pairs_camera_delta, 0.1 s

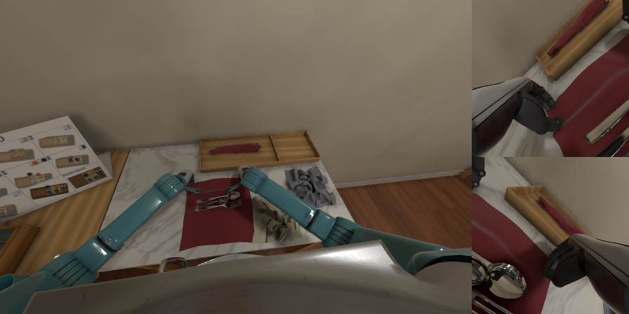R 32 118 715, 0 64 77, -11 -77 63, 0, tips 17 46 119, 20 57 122, 4 63 123. L -200 135 700, 1 64 77, 11 77 -63, 25, tips 16 -28 124, 21 -67 125, 4 -69 125. Base. Camera 1493, 0 -61 -79

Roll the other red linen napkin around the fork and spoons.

R: position x=+0 y=+1 z=-1 rotation rx=+0.2 ry=+0.0 rz=+0.0 grip=+25 thumb thumb_x=-2 thumb_y=-19 thumb_z=+6 index index_x=+1 index_y=+10 index_z=+4 middle middle_x=+0 middle_y=+4 middle_z=+2 | L: position x=-1 y=+3 z=+0 rotation rx=-0.1 ry=+0.0 rz=+0.0 grip=-22 thumb thumb_x=+1 thumb_y=-18 thumb_z=-5 index index_x=-1 index_y=+11 index_z=-3 middle middle_x=+0 middle_y=+5 middle_z=-2 | base forward=+0 left=+0 turn_left=+0.0
